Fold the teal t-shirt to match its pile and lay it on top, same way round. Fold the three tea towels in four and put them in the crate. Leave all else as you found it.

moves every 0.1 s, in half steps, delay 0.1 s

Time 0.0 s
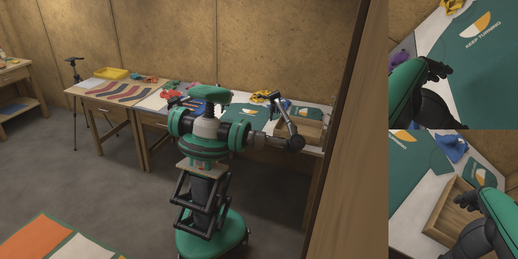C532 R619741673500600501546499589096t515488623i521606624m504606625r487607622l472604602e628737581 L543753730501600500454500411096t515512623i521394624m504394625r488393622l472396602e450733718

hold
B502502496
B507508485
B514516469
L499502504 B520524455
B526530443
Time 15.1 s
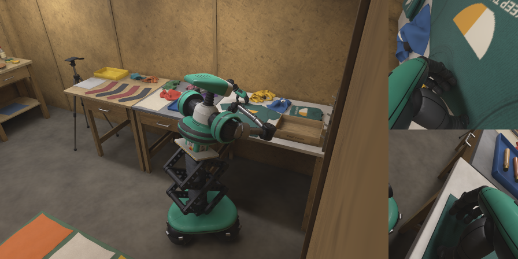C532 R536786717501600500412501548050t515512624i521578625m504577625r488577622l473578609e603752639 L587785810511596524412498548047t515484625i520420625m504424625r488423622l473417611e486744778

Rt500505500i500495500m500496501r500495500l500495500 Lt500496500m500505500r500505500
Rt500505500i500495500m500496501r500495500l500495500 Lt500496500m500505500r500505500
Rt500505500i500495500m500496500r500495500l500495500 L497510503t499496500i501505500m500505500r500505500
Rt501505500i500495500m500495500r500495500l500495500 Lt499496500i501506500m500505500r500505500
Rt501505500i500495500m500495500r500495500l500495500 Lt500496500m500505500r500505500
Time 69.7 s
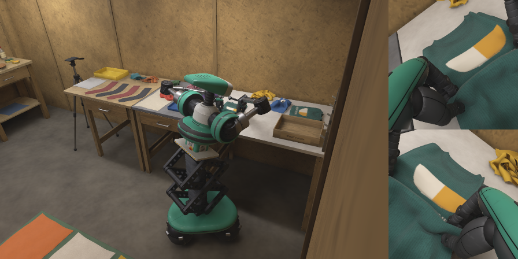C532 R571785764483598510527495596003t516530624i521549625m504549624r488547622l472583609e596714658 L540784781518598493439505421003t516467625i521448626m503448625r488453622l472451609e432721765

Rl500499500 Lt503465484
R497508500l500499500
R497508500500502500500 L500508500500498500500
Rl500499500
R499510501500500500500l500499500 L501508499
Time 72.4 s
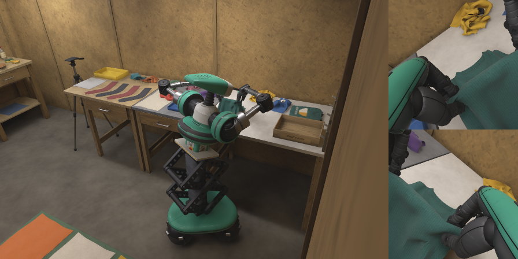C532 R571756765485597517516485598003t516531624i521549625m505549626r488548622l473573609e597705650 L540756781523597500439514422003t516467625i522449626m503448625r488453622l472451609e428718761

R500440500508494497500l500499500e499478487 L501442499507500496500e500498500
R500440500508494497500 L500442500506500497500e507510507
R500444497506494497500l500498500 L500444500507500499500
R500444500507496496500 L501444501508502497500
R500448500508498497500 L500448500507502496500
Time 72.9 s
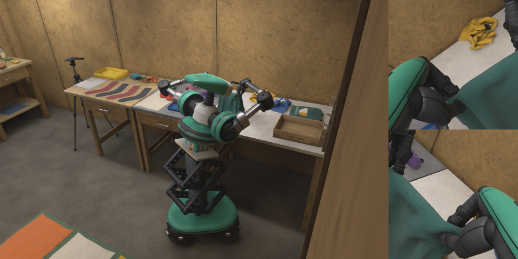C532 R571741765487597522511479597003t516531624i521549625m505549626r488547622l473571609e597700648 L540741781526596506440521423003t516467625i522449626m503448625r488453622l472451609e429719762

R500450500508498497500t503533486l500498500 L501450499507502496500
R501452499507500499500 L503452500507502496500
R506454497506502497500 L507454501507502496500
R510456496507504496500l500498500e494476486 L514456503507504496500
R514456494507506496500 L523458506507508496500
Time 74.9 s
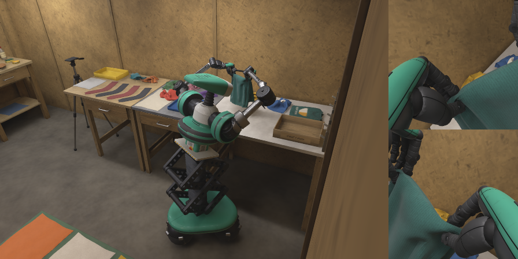C532 R587710760505590543530458585003t516532624i521550625m506550627r488547622l473561609e594686635 L565710787542590513426542448003t517466625i522448626m503448625r488453622l472451609e459729778

Rl500498499
hold
hold
hold
hold
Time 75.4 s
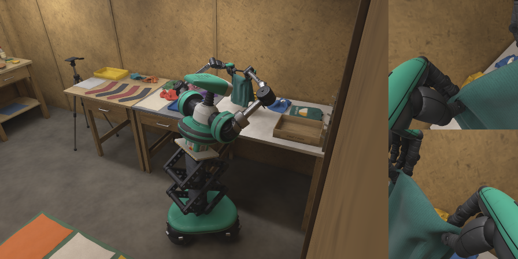C532 R587710760505590543530458585003t516532624i521550625m506550627r488547622l472559608e594686635 L565710787542590513426542448003t517466625i522448626m503448625r488453622l472451609e459729778

hold
hold
hold
hold
hold
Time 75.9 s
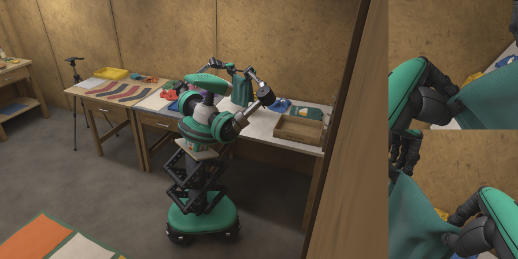C532 R587710760505590543530458585003t516532624i521550625m506550627r488547622l472559608e594686635 L565710787542590513426542447003t517466625i522448626m503448625r488453622l472451609e459729778

hold
hold
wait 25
R500500503500504500500 L506498506501502499500
R503498508501508499500 L511498514501506499500
R503498517501512499500 L520498523500510497500
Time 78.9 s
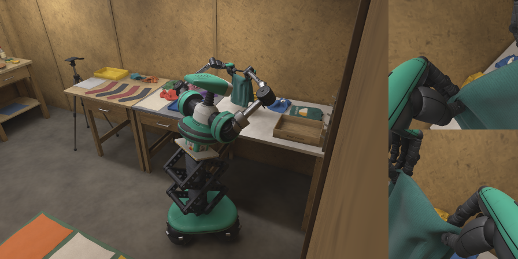C532 R588710761506590543532458585003t516531624i521550625m506550627r488547622l472559608e594686636 L566709788543590513426543448003t517466625i522448626m503448625r488453622l472451609e460729778

R504498521503516497500 L524498530501512496500
R503500523503518497500 L527498532503514494500
R504498521503518497500 L527496532503516494500
R504496521503518497500 L528496531501516496500e517502503
R506496520504518496500 L528496531501514496500
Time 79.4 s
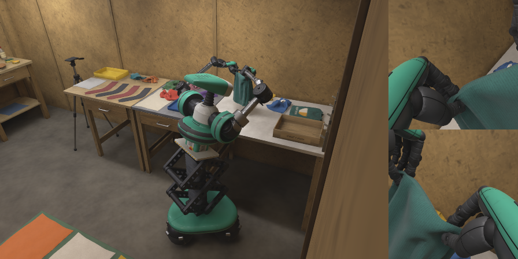C532 R589710766514589543542455579003t516532624i521550625m506550627r488547622l472559608e589683643 L572709795547588508421546458003t517466625i522448626m503448625r488453622l472451609e464730779

R503496523504516496500 L528496531501514496500
R503498523503518497500 L528496531503514494500
R506498523503518497500 L530496532503514494500
R506498523504518496500 L528496534501514493500
R506496523506518497500 L527496532501514493500
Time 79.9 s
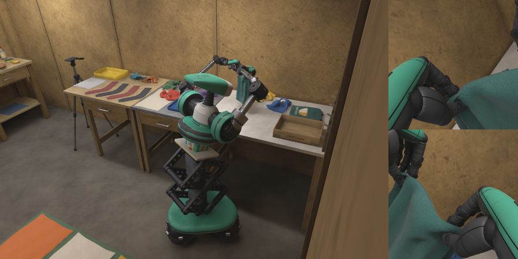C532 R591709772523587543552451570003t515532624i521550625m506551627r488547622l472559608e583682650 L580708803550586503418549469003t518466625i522448626m503449625r488453622l472451609e472732780

R504496521504518499500 L527496532503514494500
R504496521503518497500e480512534 L528498531501514496500
R504498521503518497500e483518537 L528498531501514496500
R506498523503518497500e482522538 L528496531501514496500
R504498521504516496500e479518535 L528494531503514494500
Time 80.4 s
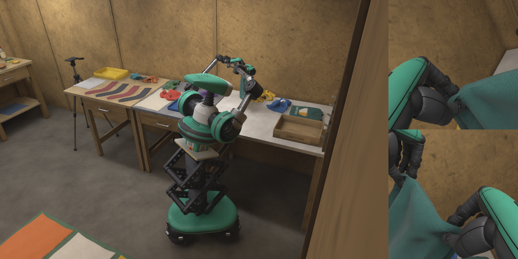C532 R592708778532585542562448559003t515532624i521550625m506551627r488547622l472559608e578686659 L587708812554584497417552480003t518466625i522448626m503449625r488453622l472451609e483732780

R503498517503514497500e482516530 L523496525503510497500
R501498513503510497500e487514524 L516498518503508497500
R500496506501506499500 L507496510
hold
hold
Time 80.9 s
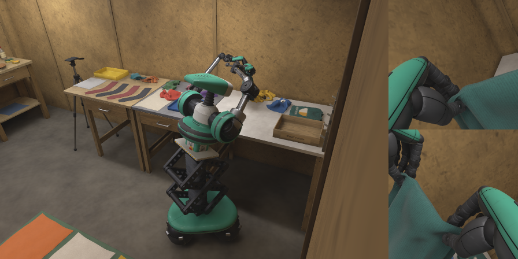C532 R593708781537584540566446552003t514532624i521550625m506551627r488547622l472559608e575689664 L592708817555583494417554487002t518466625i522448626m503449625r488453622l472451609e490730779

hold
hold
hold
L499498499
hold
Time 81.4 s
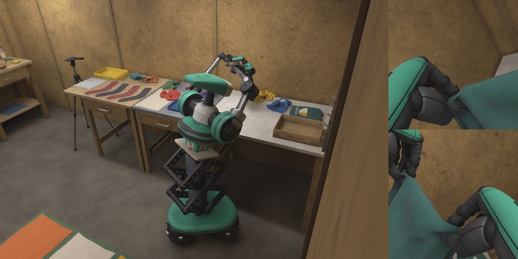C532 R593708781537584540566446552003t514532624i521550625m506551627r488547622l472559608e575688664 L592707817556583495417555487002t518466625i522448626m503449625r488453622l472451609e490730779

hold
hold
hold
hold
hold
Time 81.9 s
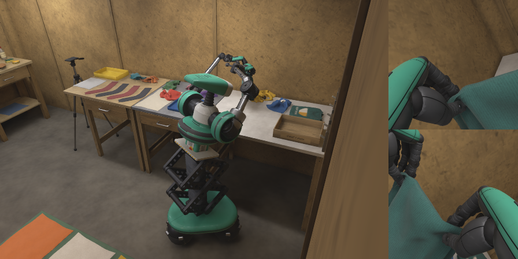C532 R593708781537584540566446552003t514532624i521550625m506551627r488547622l472559608e575688664 L592707817556583495417555487002t518466625i522448626m503449625r488453622l472451609e489730779

hold
B501499499
B505496495
B512491487
B520486479
B526481472
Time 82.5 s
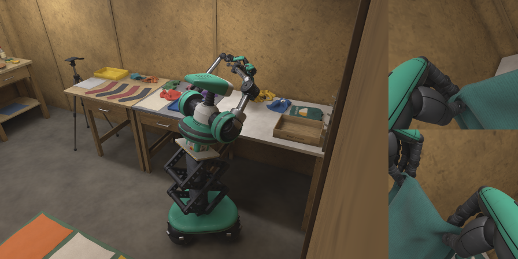C532 R599707778538584539567445551003t514532624i521550625m506551627r488547622l472559608e581688661 L598707814556583493417555489002t518466625i522448626m503449625r488453622l472451609e499730779

B530478468
L503498497 B532476466
B532476466
B529477468
R499498499 B525481472
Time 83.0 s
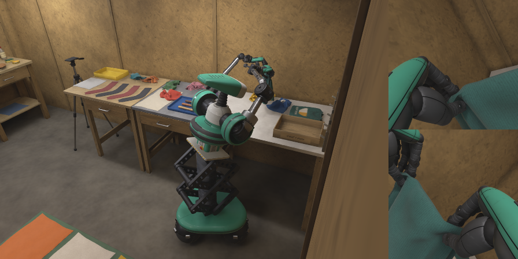C532 R634708763542584535572446543003t514532624i521550625m507551627r488547622l472559608e601688649 L637707799554583487416555499002t519466625i522448626m503449625r488453622l472451609e533730775

B519486479
B512491487
B506496493
B506499494
B511500488
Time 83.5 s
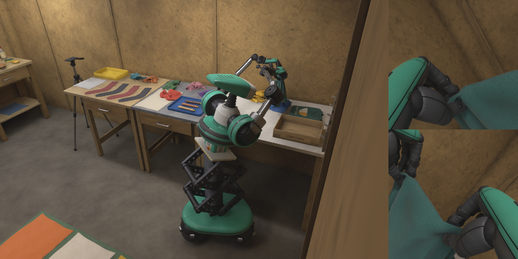C532 R649708755544584533575446539003t514532624i521550625m507551627r488547622l472559608e608688643 L654707790553583484416554503002t519466625i522448626m503449625r488453622l472451609e547730773

B517499481
B523498474
B529498470
B533497465
B534497463
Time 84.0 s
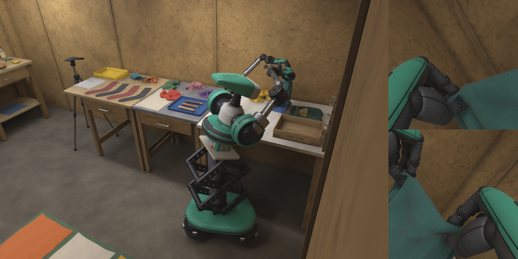C532 R668708747547584529577446532003t514532624i521550625m507551627r488548622l472559608e620688639 L675707782552583480417555510002t519466625i522448626m503449625r488453622l472451609e570730774

B534497462
Lt500466485 B534497462
B533497464
B529498468
B524498473
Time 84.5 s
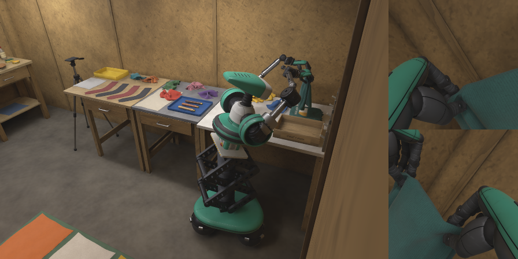C532 R696708732550584522581446522003t513532624i521549625m507551627r488548622l472559608e634688631 L709707765549583473419555521002t520466625i522448626m503449625r488453622l472451609e602730771

B519498479
B513499487
hold
hold
hold
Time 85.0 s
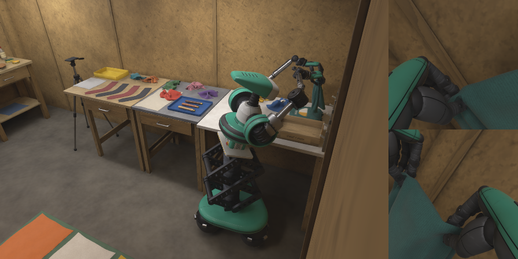C532 R708708724551584520582446518003t513532624i521549625m507551627r488548622l472559608e639689628 L722708757547583471420554525002t520466625i522448626m503449625r488453622l472451609e613730769

hold
hold
hold
hold
hold
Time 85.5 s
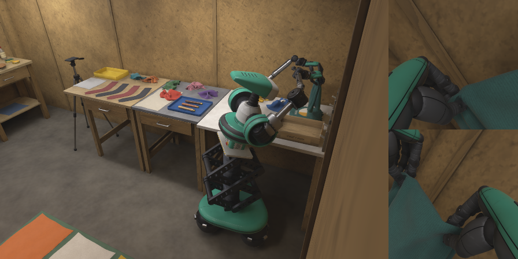C532 R707708725551584520582446518003t513532624i521549625m507551627r488548622l472559608e639689628 L721707757547583471420555525002t520466625i522448626m503449625r488453622l472451609e613730769

hold
hold
hold
hold
hold
